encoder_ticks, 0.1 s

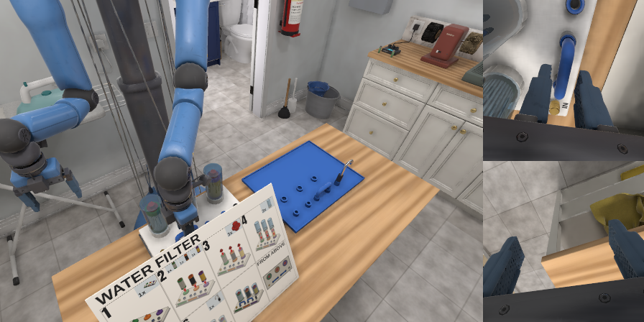R joints 25 -7 120 0 -113 -25, 351 -343 148, 0 0 -100, 0 100 0, 94. L joints -29 36 50 0 -85 -52, 570 -54 92, 1 -1 -100, 99 17 0, 28. Torso joints 843. Base. Camera 973 -104 727, -63 35 -70, 47 88 2
2334,1968,3412,2047,765,1762,94,1721,2457,2616,2050,1077,1462,28,843,0,0,2048

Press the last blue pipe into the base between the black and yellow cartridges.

2333,1968,3412,2047,766,1763,94,1738,2436,2684,2050,1029,1446,31,843,0,0,2048
